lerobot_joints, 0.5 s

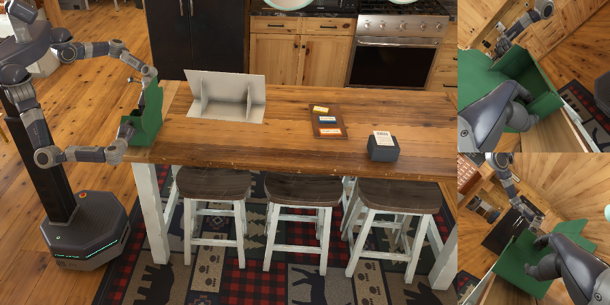R joints 44 40 -48 64 112 -93 -89, 484 -120 90, 1 73 -69, -2 69 73, 49, tips 21 34 125, 22 101 125, 4 96 124, -10 40 70, -21 39 61. L joints 47 74 -96 79 116 -60 -72, 486 118 42, 2 -12 -99, 2 99 -12, 3, tips 7 -32 124, 19 -50 122, 6 -50 122, -10 -44 55, -22 -42 51. Torso joints 658. Base. Camera 1146 -1553 1170, -10 78 -62, 99 11 -2
{"right_j1.pos": 44.1, "right_j2.pos": 39.6, "right_j3.pos": -48.0, "right_j4.pos": 64.4, "right_j5.pos": 112.0, "right_j6.pos": -92.7, "right_j7.pos": -88.8, "right_grip.pos": 51, "right_thumb_x.pos": 21.1, "right_thumb_y.pos": 34.4, "right_thumb_z.pos": 124.6, "right_index_x.pos": 21.6, "right_index_y.pos": 100.9, "right_index_z.pos": 124.8, "right_middle_x.pos": 4.2, "right_middle_y.pos": 95.9, "right_middle_z.pos": 124.5, "right_ring_x.pos": -10.1, "right_ring_y.pos": 39.9, "right_ring_z.pos": 70.0, "right_little_x.pos": -21.3, "right_little_y.pos": 38.6, "right_little_z.pos": 60.8, "left_j1.pos": 47.4, "left_j2.pos": 74.0, "left_j3.pos": -96.3, "left_j4.pos": 79.0, "left_j5.pos": 116.5, "left_j6.pos": -60.3, "left_j7.pos": -72.3, "left_grip.pos": 3, "left_thumb_x.pos": 7.4, "left_thumb_y.pos": -32.1, "left_thumb_z.pos": 123.9, "left_index_x.pos": 19.3, "left_index_y.pos": -50.3, "left_index_z.pos": 122.2, "left_middle_x.pos": 6.2, "left_middle_y.pos": -50.0, "left_middle_z.pos": 122.4, "left_ring_x.pos": -10.2, "left_ring_y.pos": -43.6, "left_ring_z.pos": 54.9, "left_little_x.pos": -22.3, "left_little_y.pos": -42.1, "left_little_z.pos": 50.7, "t1.pos": 657.6, "forward.pos": 0.0, "left.pos": 0.0, "turn_left.pos": 0.0}

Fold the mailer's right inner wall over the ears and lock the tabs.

{"right_j1.pos": 43.5, "right_j2.pos": 39.9, "right_j3.pos": -49.5, "right_j4.pos": 68.2, "right_j5.pos": 107.9, "right_j6.pos": -89.6, "right_j7.pos": -85.5, "right_grip.pos": 53, "right_thumb_x.pos": 20.9, "right_thumb_y.pos": 34.3, "right_thumb_z.pos": 124.6, "right_index_x.pos": 20.6, "right_index_y.pos": 98.9, "right_index_z.pos": 125.0, "right_middle_x.pos": 3.5, "right_middle_y.pos": 100.7, "right_middle_z.pos": 126.5, "right_ring_x.pos": -10.1, "right_ring_y.pos": 39.6, "right_ring_z.pos": 70.8, "right_little_x.pos": -21.2, "right_little_y.pos": 38.6, "right_little_z.pos": 60.6, "left_j1.pos": 46.7, "left_j2.pos": 73.5, "left_j3.pos": -96.4, "left_j4.pos": 78.2, "left_j5.pos": 116.7, "left_j6.pos": -60.7, "left_j7.pos": -72.9, "left_grip.pos": 0, "left_thumb_x.pos": 10.9, "left_thumb_y.pos": -75.7, "left_thumb_z.pos": 101.7, "left_index_x.pos": 19.6, "left_index_y.pos": -37.5, "left_index_z.pos": 115.7, "left_middle_x.pos": 3.7, "left_middle_y.pos": -31.6, "left_middle_z.pos": 109.9, "left_ring_x.pos": -10.2, "left_ring_y.pos": -43.3, "left_ring_z.pos": 56.4, "left_little_x.pos": -21.8, "left_little_y.pos": -42.2, "left_little_z.pos": 50.8, "t1.pos": 657.2, "forward.pos": 0.0, "left.pos": 0.1, "turn_left.pos": 0.0}
